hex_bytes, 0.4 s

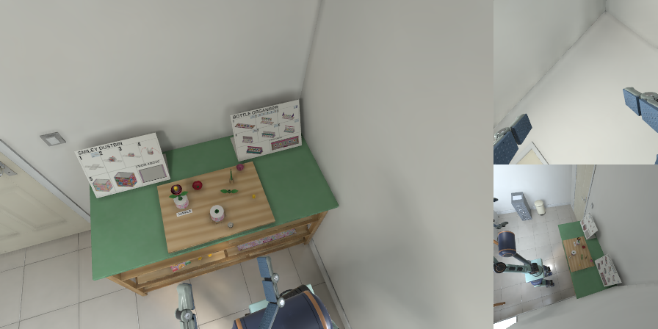R -28 477 105, -21 -38 90, 78 49 39, 138. Camera 1522, 0 85 53, 100 0 0

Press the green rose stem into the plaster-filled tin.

9BFC458E47465DA7E5000
